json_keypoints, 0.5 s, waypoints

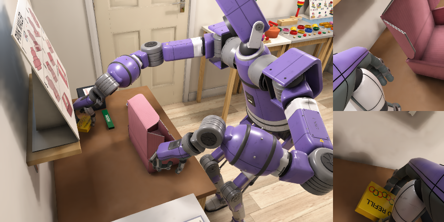R 717 -211 859, 6 -4 -100, 81 -58 7, 50, tips 15 9 124, 23 74 125, 6 74 125, -10 41 58. L 518 198 912, 3 -3 -100, -79 61 -4, 42, tips 15 -18 124, 23 -75 125, 6 -75 125, -10 -41 66. Base. Camera 765 691 1538, -35 -73 -59, -91 41 2
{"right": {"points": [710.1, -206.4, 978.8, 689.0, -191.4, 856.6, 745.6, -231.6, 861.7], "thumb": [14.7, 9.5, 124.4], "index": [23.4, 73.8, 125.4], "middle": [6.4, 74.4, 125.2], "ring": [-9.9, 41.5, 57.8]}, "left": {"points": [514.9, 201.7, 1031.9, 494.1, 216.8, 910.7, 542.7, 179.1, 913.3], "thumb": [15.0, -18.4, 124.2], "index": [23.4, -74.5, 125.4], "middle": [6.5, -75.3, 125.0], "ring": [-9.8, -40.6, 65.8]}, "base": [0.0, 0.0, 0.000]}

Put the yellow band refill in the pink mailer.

{"right": {"points": [703.6, -203.3, 986.2, 686.6, -191.9, 864.8, 731.8, -222.8, 868.0], "thumb": [16.0, 24.9, 123.3], "index": [22.5, 65.9, 124.1], "middle": [6.2, 67.6, 123.9], "ring": [-9.9, 42.1, 56.4]}, "left": {"points": [515.0, 201.7, 1032.0, 494.1, 216.7, 910.9, 542.8, 179.0, 913.4], "thumb": [15.2, -18.4, 123.9], "index": [23.3, -74.7, 125.5], "middle": [6.4, -75.4, 124.9], "ring": [-9.8, -40.5, 65.0]}}
